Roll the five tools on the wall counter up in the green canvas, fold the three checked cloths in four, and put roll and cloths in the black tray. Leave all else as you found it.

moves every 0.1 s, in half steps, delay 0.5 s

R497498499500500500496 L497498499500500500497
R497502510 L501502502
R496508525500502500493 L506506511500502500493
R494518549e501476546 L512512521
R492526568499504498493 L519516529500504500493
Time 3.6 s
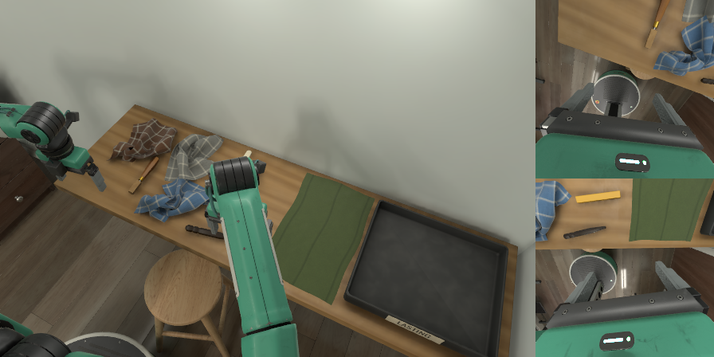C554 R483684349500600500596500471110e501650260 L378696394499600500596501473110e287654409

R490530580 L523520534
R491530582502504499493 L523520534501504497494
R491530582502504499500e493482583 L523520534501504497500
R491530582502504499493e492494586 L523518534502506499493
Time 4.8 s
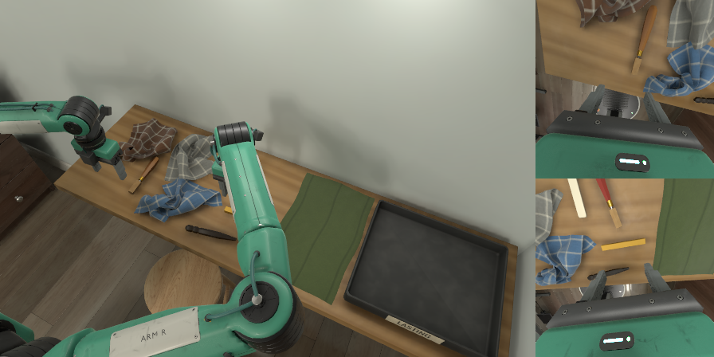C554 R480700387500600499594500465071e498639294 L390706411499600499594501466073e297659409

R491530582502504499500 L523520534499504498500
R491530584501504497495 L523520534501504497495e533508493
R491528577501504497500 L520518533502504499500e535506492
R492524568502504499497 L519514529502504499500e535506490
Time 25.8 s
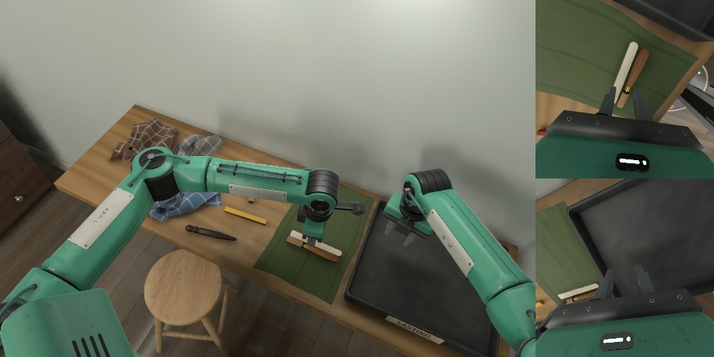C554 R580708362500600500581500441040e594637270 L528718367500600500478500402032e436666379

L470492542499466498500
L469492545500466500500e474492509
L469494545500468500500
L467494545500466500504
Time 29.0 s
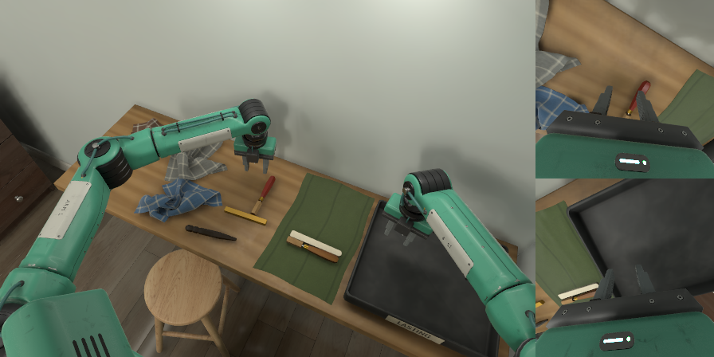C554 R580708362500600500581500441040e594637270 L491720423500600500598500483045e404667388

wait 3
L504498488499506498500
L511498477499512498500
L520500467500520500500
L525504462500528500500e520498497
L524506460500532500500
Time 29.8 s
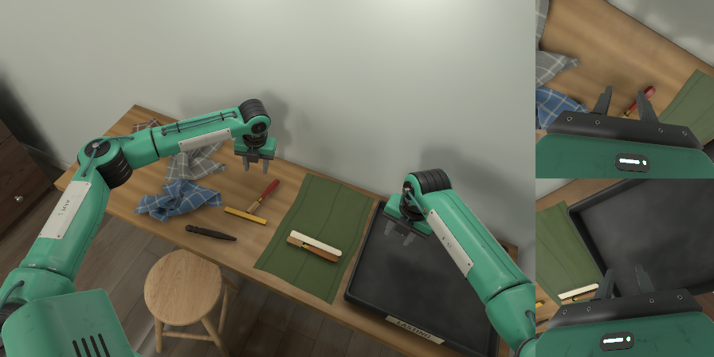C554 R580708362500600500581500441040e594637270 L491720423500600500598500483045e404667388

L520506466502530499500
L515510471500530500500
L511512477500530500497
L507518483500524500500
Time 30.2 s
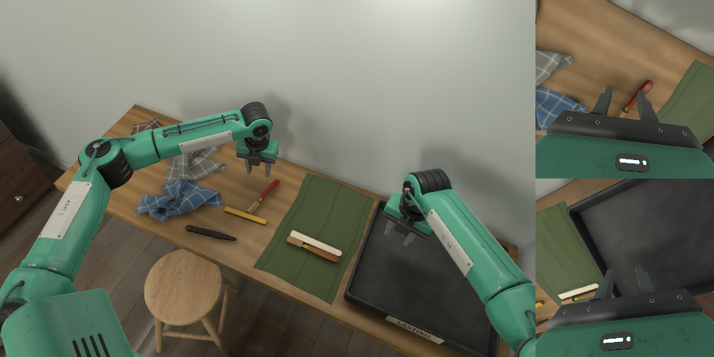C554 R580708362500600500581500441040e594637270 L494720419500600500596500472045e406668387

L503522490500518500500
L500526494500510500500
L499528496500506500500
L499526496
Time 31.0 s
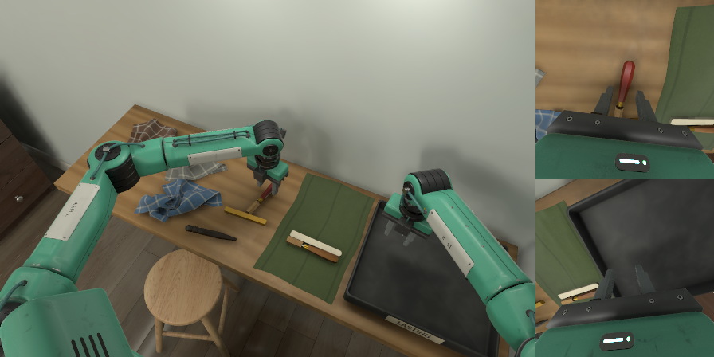C554 R580708362500600500581500441040e594637270 L499726410500600500581500442042e409671387

L497498499502500499460
L497498499500500500460
L497498499500500500464
L499498498
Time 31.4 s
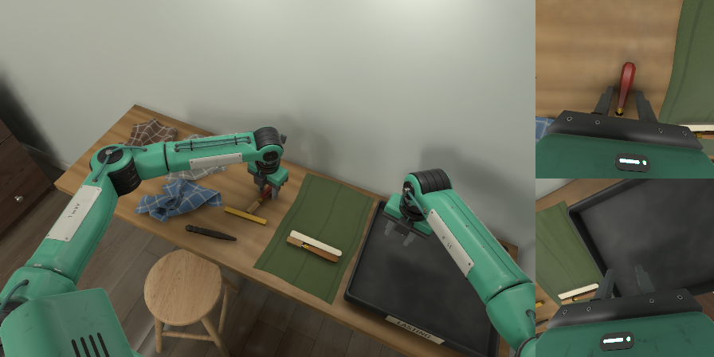C554 R580708362500600500581500441040e594637270 L499731410500600500581500441042e409673387

hold
hold
hold
hold
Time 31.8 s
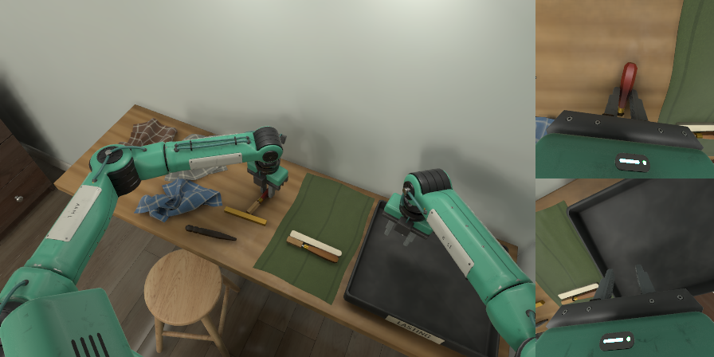C554 R580708362500600500581500441040e594637270 L499731410500600500581500441019e409673387

L499482496
L501464496
L501450491e509474501
L504450488500504500500e511470500
L507462485500516500500
L510480481500528500500
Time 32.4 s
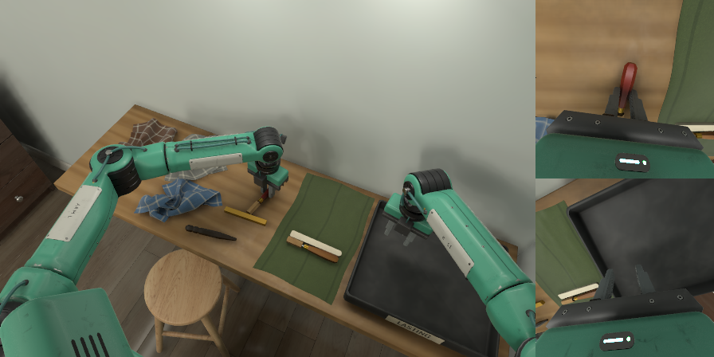C554 R580708362500600500581500441040e594637270 L499731410500600500581500441019e409673387

L514490478500534500500
L515490478500534500500
L519490474500536500500
L522492471500536500500
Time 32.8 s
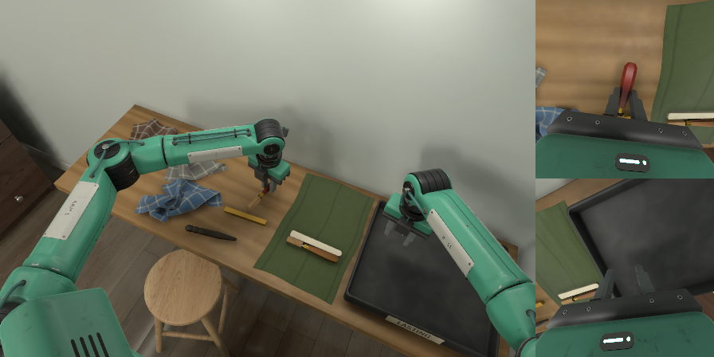C554 R580708362500600500581500441040e594637270 L500721408500600500579500439019e409668387

L525494468500534500500
L527494467500534500500
L527492467500534500500
L529494467499534498500
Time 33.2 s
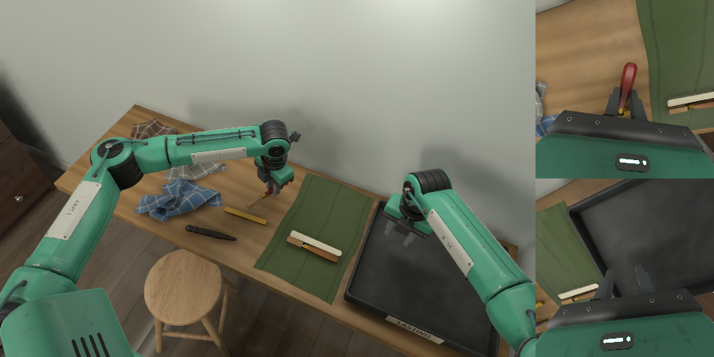C554 R580708362500600500581500441040e594637270 L504719404500600500562500422019e412667387

L532494463499536498500e531492491
L533496461500536500500e537492489
L534494463502534499500
L535498462500534500500
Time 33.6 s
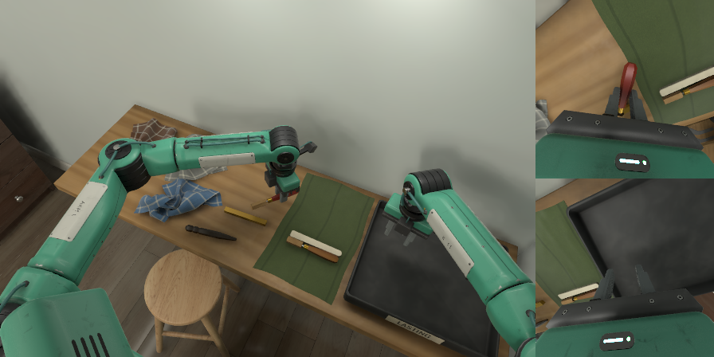C554 R580708362500600500581500441040e594637270 L510718398500600500540500408019e416667386

L535496462500536500500
L535498460500536500500
L535496460502534499500
L537498461502534499500
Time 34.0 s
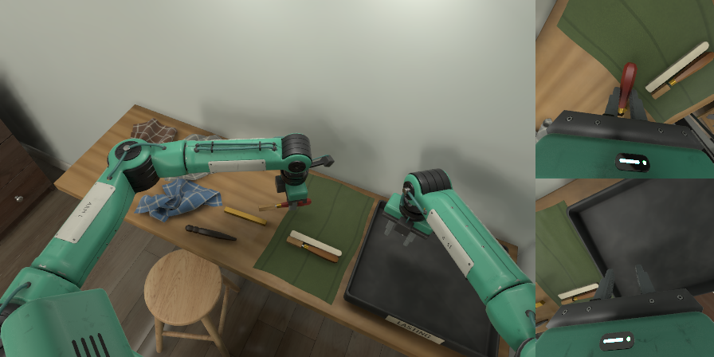C554 R580709362500600500581500441040e594637270 L518718389500600500512500401019e424665383

L541506460500534500500
L543516459499534498500
L539532465499530498500e541516477
L529542473500526500500e533516480
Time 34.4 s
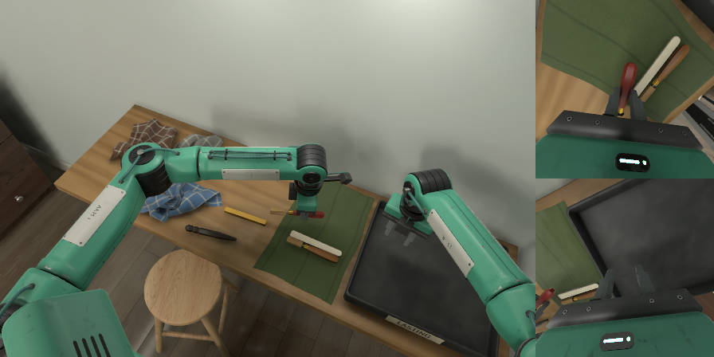C554 R580708362500600500581500441040e594637270 L526717381500600500486500401019e432665380

L514540485502516499500
L502534493
L496520499
L496514499
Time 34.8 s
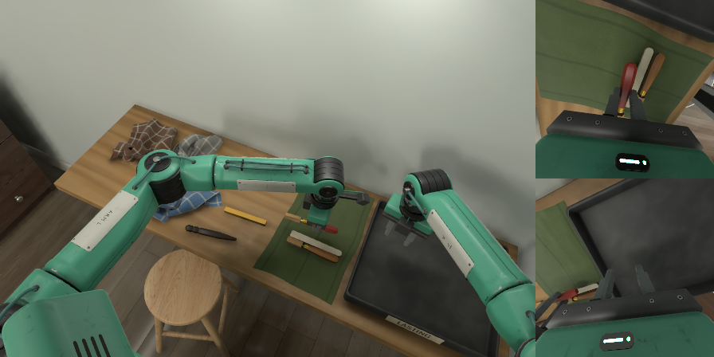C554 R580709362500600500581500441040e594637270 L534720374500600500465500406019e439666377

L497506499
hold
hold
hold
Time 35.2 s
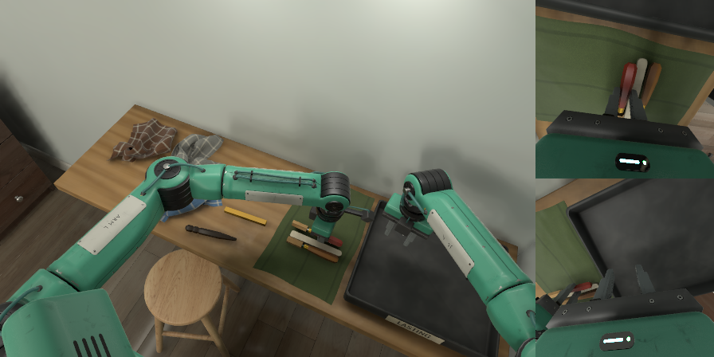C554 R580708362500600500581500441040e594637270 L537728372500600500456500410019e443670375

L497496499498500501510
hold
L497498499500500500500
hold
hold
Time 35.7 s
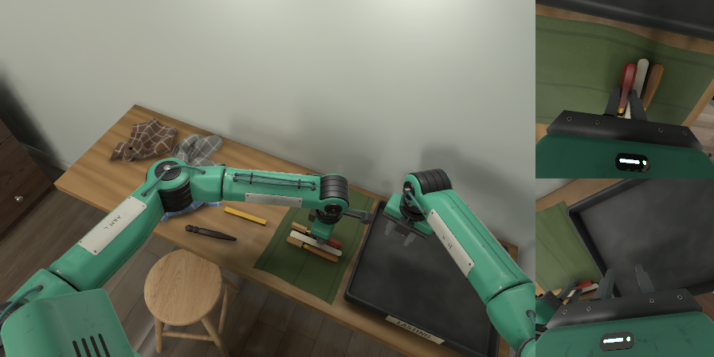C554 R580708362500600500581500441040e594637270 L537730371500600501456501410019e443671375

hold
L496484499
L496470499
L492456501
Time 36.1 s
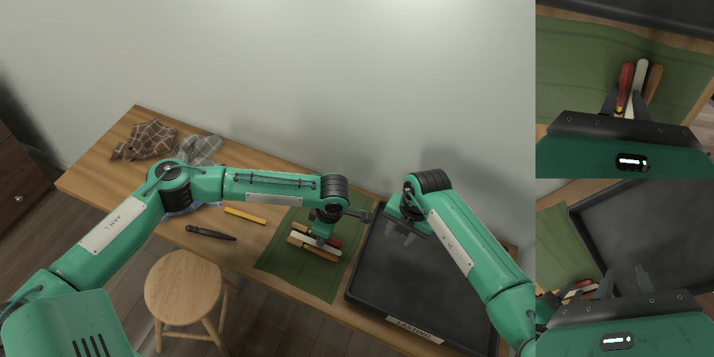C554 R580708362500600500581500441040e594637270 L537730371500600500456500410029e444671374

L485456499500500500503
L473466501500498500500
L463478502500494500500
L444486505500494500500
L427488504500494500504e434494530
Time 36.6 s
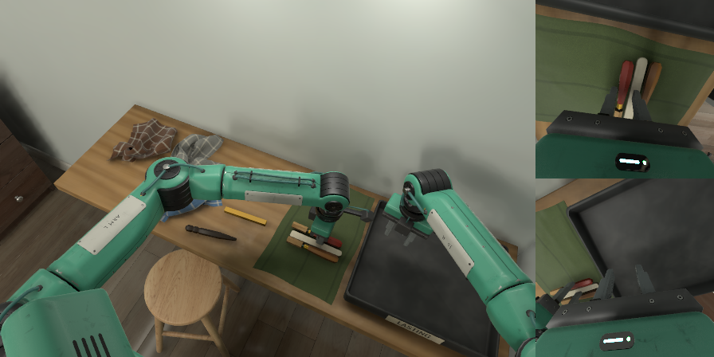C554 R580708362500600500581500441040e594637270 L537726372500600500456500410029e443669375

L410490504500494500500e418492533
L398492506500494500500
L390494507498494501500
L386494506498494501504
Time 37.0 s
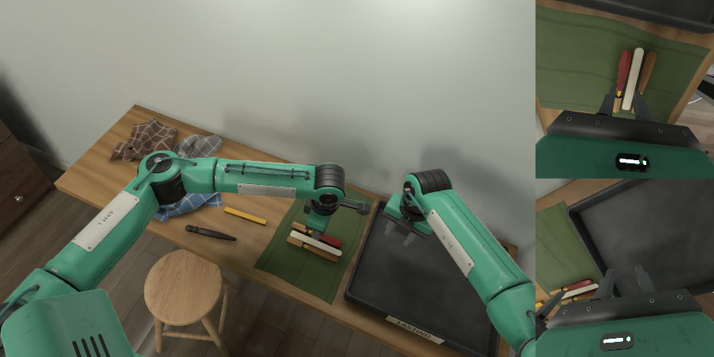C554 R580708362500600500581500441040e594637270 L532720372500600500458500409032e439667377

L381496506500494500500
L383496505500494500500e389502511
L385496504499492503500e394496505
L393498504499492503503e398496500
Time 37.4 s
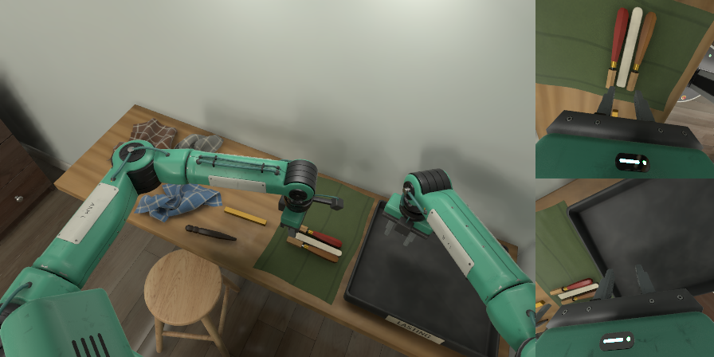C554 R580708362500600500581500441040e594637270 L515718373500600501462501407036e422666384

L401506503
L408510503500496500500
L417518499500496500500
L427518498500496500500
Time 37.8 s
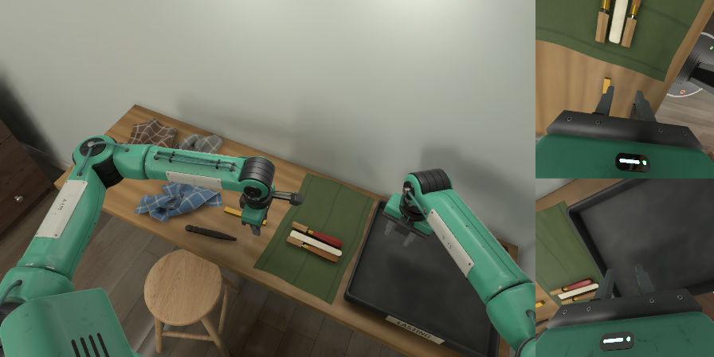C554 R580708362500600500581500441040e594637270 L491717375501600501466501406040e398666388

L446516498
L463512498499498503500
L480506498
hold
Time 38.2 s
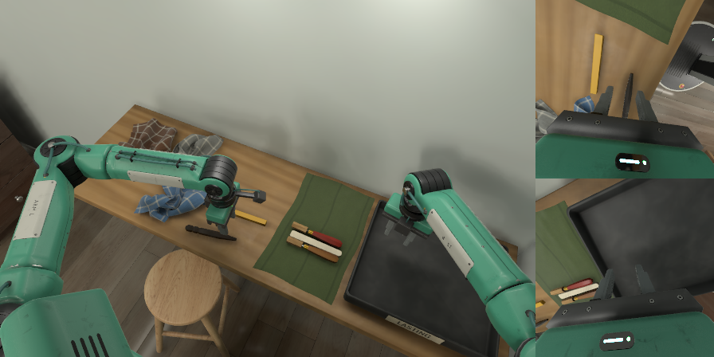C554 R580708362500600500581500441040e594637270 L470718376501600500470500404043e378667387

hold
hold
hold
L500504500
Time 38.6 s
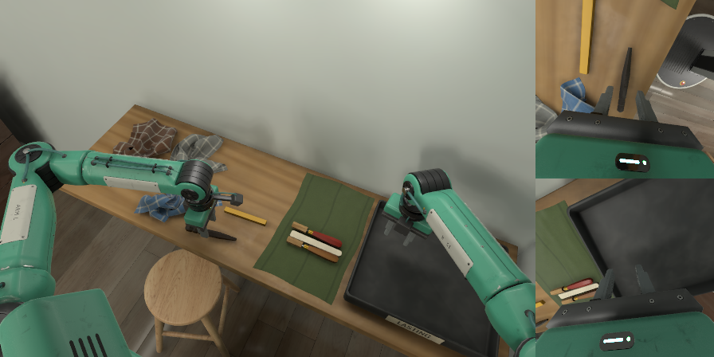C554 R580708362500600500581500441040e594637270 L458722375500600500473500404043e365669384

L498512501
R499498498 L498522501
L498528501500498500497
L498528501
L498522501
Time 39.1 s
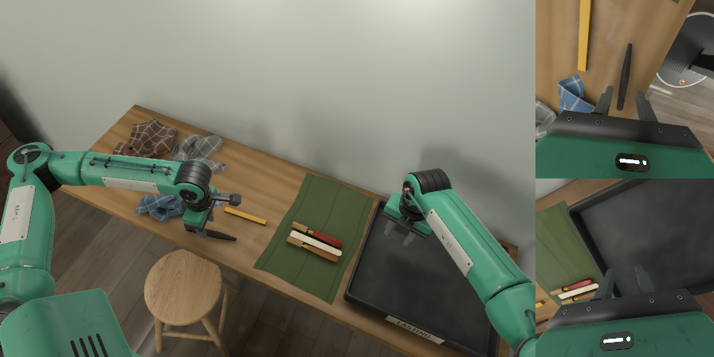C554 R580708362500600500581500441040e594637270 L458722376500600500473500404043e365669384

L499516498
L499512498
hold
hold
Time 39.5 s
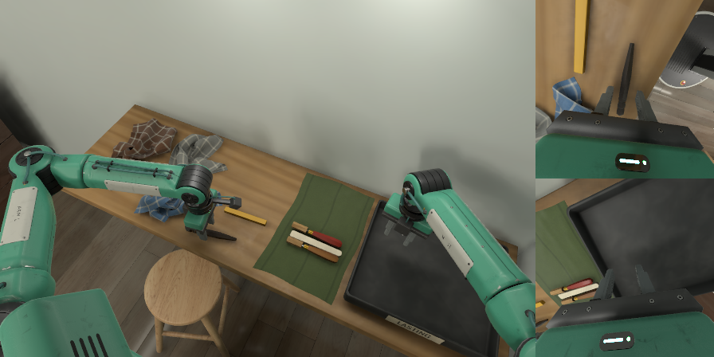C554 R580708362500600500581500441040e594637270 L458727376499600500473500404040e365671384

hold
L497498499501500497460
hold
L499498498500500500500
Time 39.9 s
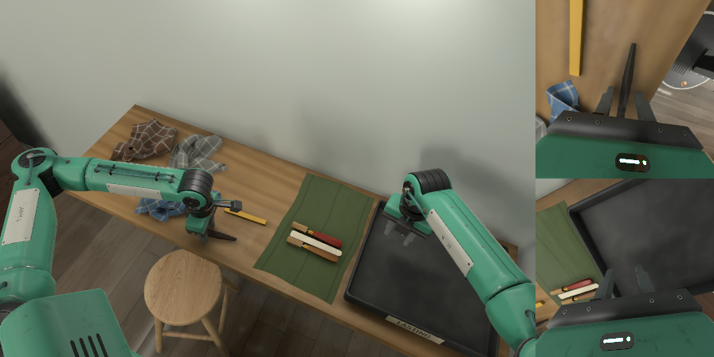C554 R580708362500600500581500441040e594637270 L458731376500600500473500404040e365673384

hold
hold
hold
L497498499
hold
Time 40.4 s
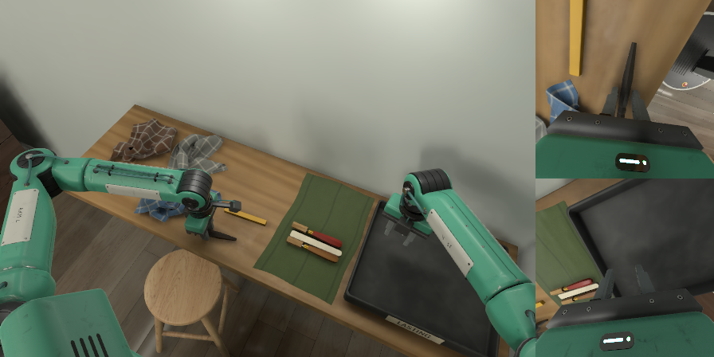C554 R580708362500600500581500441040e594637270 L457731376501600500473500404018e364673384

hold
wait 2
L501484497
L504470499e508482504
L510454499
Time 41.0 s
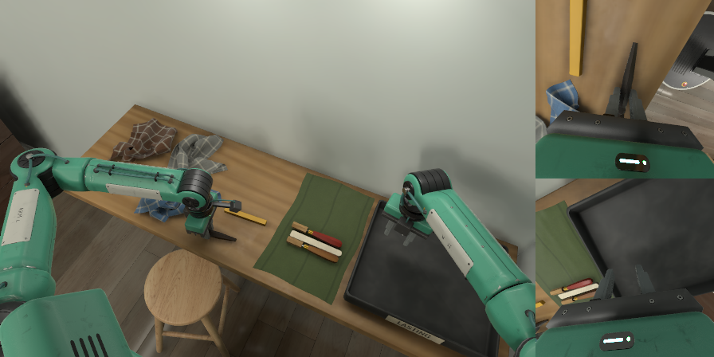C554 R580708362500600500581500441040e594637270 L457731376500600500473500404018e365673384

L516450497
L526460495500502500500
L537476496500504500500
L551486495500506500500
L561488493500506500500
